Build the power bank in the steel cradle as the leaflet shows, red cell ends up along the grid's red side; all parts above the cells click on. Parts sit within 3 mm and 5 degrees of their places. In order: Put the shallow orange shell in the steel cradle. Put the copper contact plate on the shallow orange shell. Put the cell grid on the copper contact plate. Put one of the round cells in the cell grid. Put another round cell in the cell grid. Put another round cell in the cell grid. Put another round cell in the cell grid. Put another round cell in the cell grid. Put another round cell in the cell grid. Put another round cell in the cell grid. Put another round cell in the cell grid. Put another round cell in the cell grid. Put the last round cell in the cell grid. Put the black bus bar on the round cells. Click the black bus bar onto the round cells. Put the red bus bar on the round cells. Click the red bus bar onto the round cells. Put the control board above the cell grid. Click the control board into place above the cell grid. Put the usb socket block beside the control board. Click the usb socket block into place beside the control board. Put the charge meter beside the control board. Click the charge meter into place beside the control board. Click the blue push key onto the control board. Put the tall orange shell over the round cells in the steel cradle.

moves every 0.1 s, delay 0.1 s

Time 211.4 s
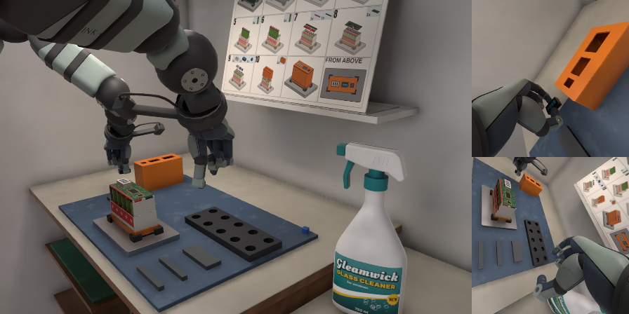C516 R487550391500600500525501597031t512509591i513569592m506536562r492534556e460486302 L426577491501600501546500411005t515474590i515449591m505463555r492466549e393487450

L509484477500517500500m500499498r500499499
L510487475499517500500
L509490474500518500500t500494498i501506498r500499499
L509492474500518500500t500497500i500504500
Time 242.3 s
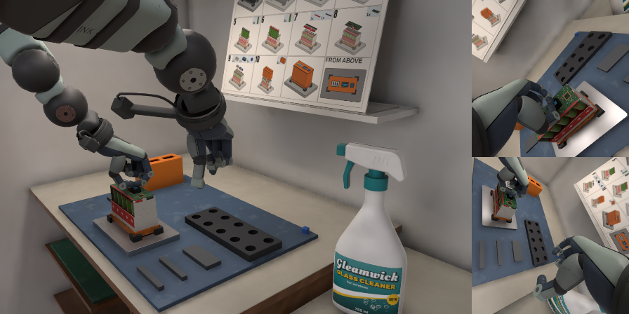C516 R487550390500600500525500597031t512509591i513569592m506536562r492534556e460486302 L448568434504600499423502437000t515465586i517457587m506462553r492464547e385477447

hold
hold
hold
hold
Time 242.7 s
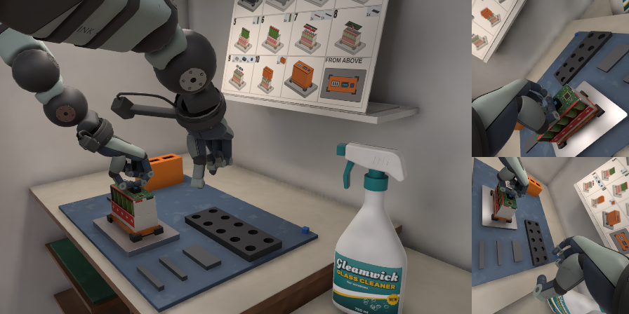C516 R487550390500600500525500597031t512509591i513569592m506536562r492534556e460486302 L448568434504600499423502437000t515465586i517457587m506462553r492464547e385477447

hold
hold
hold
hold
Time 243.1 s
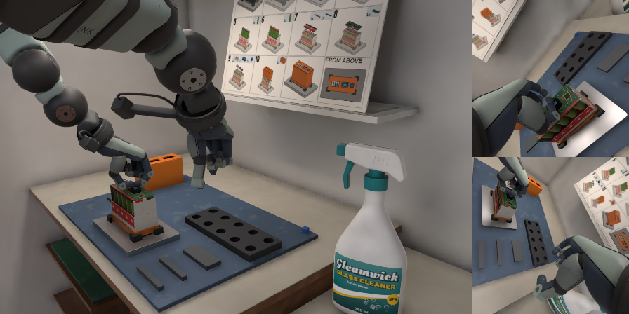C516 R487550390500600500525500597031t512509591i513569592m506536562r492534556e460486302 L448568434504600499423502437000t515465586i517457587m506462553r492464547e385477447

hold
L496504500
L496495500
L497493500
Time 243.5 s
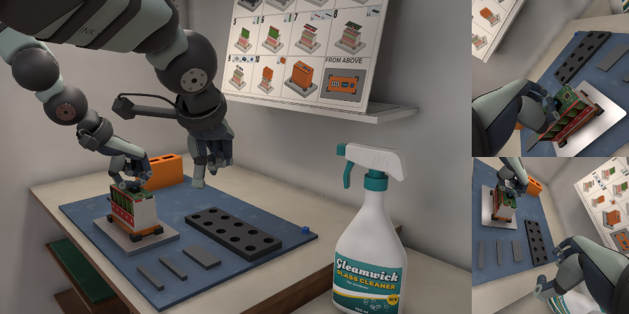C516 R487550390500600500525500597031t512509591i513569592m506536562r492534556e460486302 L447567434502600499422501437000t514465588i517457589m506462553r492464547e384477447

R498499501t500501500i500498500 L498492500t502493497i500506497
R504504506t501504499i501495500 L497492499t501497498i499502498m500501502r500501502
R513511513500501500500t501508499i501491500 L498491500500501500500t500506501i498494501m500500505r500502505
R523519523500502500500t501510500i501489500 L499488506500504500500t500513503i498488502m500502507r500501505
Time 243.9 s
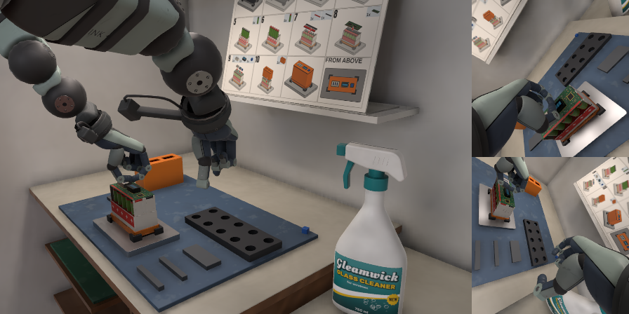C516 R490552393499600500525501597025t513513591i513564592m506536562r492534556e462486306 L447563434501600499422501438000t514466589i516456589m506463555r492465549e381475446

R530524530500502499500t501511500i500495500 L498484513500508500500t500513502i498487502r500501505
R531526533500503499500t501508500i501495500 L496481522500512500500t500509501m500500502r500501505
R531525533t501500500i500498499 L495479529500515500500m500499503
R530524532501502500500t500500498i501491496m500500499r500500498 L494479531500516500500r500500502
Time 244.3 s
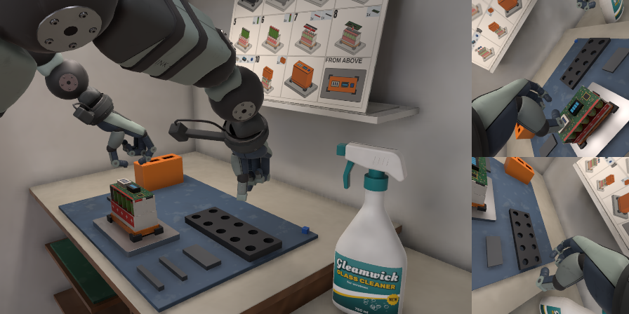C516 R503562405500600499529501596012t514523591i514558592m506536562r492534556e467489319 L447556441501600499414501449011t514477591i514444591m506464559r492466554e373474452

R531525530501503500500t499495500i500498500m500500501r500499500 L495479532500516500500
R532525530500503499500t500499500r500499500 L495480532500516500500
R532525531500503499500t500503501r500500501 L495481532500516500500
R532525532t501508498i501494498m500500499r500501499 L495481532501516499500
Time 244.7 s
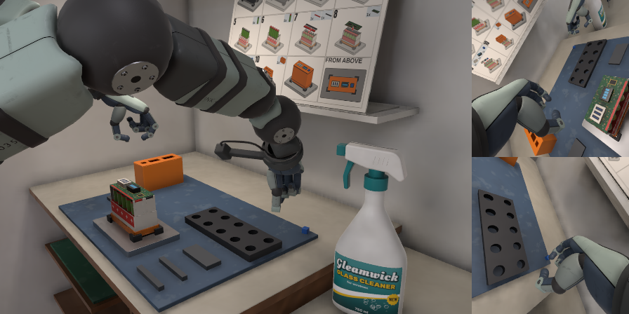C516 R518574419499600499532501595013t514520590i515554591m506536563r492533555e473498337 L445547456501600499404501471013t514478590i514443591m506463562r492466556e358477464

R532524530501502499500t500501500i500501500m499500500r500501500 L496481532501517499500e484513514
R526519523501503499500t500501500i500501500 L496481532500517500500
R518513516t500499501 L495481532500516501500
R509505508 L495482532501516500500
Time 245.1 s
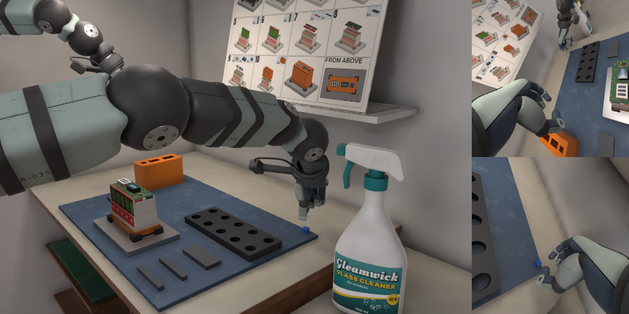C516 R531584430499600499535501594009t514524590i515554591m505536562r492534555e473516357 L444539471501600499400501496013t514478590i514443591m506463562r492466556e350482470

L495485532501516500500
L495496531500516500500
L497507528500515500500
R499500498 L498515519501512500500
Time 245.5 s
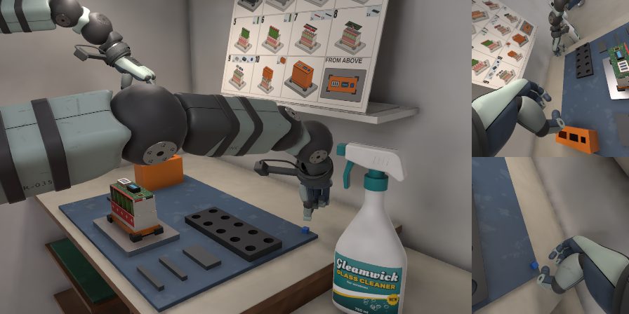C516 R533585432500600500535500593009t514524591i515555591m505536563r492534555e472521362 L443536487501600499403501523013t514478590i514443591m506463562r492466556e352485472

L499516508501509500500
L499510500500505500500
hold
L499499498
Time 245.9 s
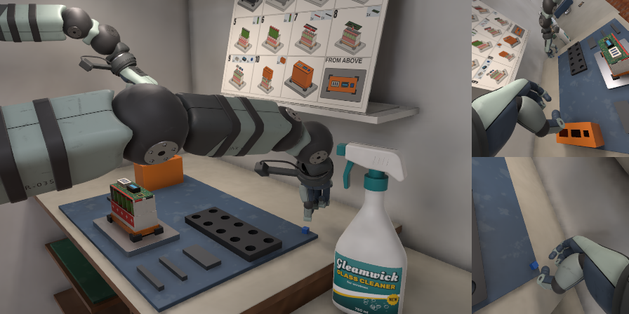C516 R533585432500600500535500593009t514524591i515555591m505536563r492534555e472521362 L443541490501600499405501531013t514478590i514443591m506463562r492466556e353487474

hold
hold
hold
L500500498
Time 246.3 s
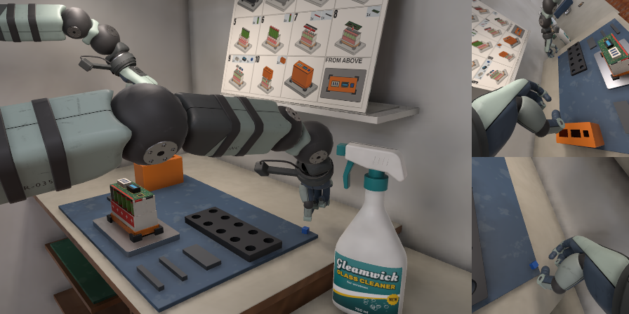C516 R533585432500600500536500593009t514524591i515555591m505536563r492534555e472521362 L443541490501600500405501531013t514478590i514443591m506463562r492466556e353487474

R498499497 L500499497
L500499497
hold
R498500498
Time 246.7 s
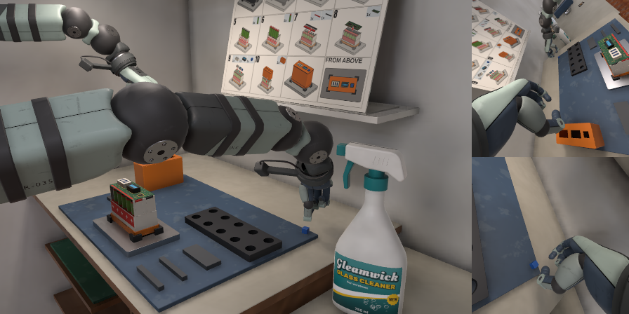C516 R533585432500600500536500593009t514524591i515555591m505536563r492534555e472521361 L443541489501600500405501531013t514478590i514443591m506463562r492466556e353487474

hold
R498501498500503500500
R497503498500508500500
R496505498500512500500
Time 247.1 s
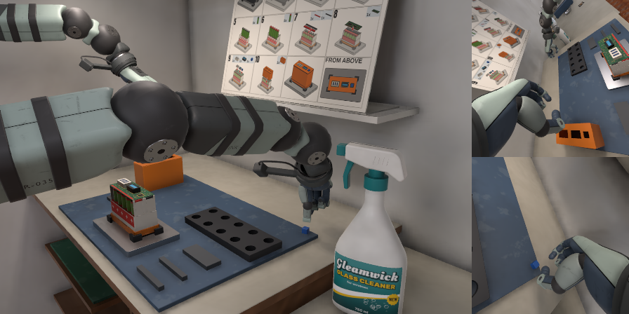C516 R532586432500600500541500591009t514524591i515555591m505536563r492534555e472519361 L443541489501600500405501531013t514478590i514443591m506463562r492466556e353487474

R495508498500513499500
R496509499500512499500
R497510499500509500500
R497511499500505500500
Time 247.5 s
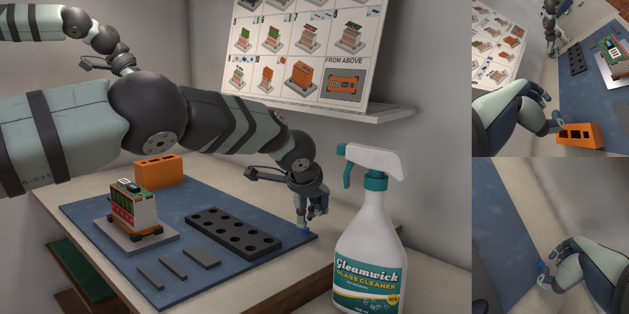C516 R531590432500600500556500583009t514524591i515555591m505536563r492534555e472518360 L443541489501600500405501531013t514478590i514443591m506463562r492466556e353487474

R498509499500502500500
R499507499t500504500i500497501
R499504498t500505500i500496501
R499502498i500495500
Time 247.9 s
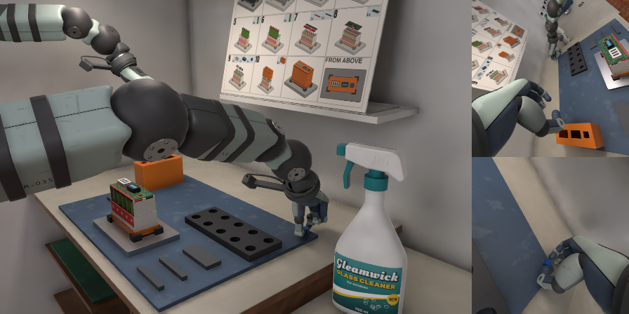C516 R531593432500600499558500582005t514527591i515553592m505536562r492534555e472520361 L443541489501600500405501531013t514478590i514443591m506463562r492466556e353487474

Ri500494500
Ri501494500
Rt500498499i500498499
Rt501501498i501497497m500500499r500500499
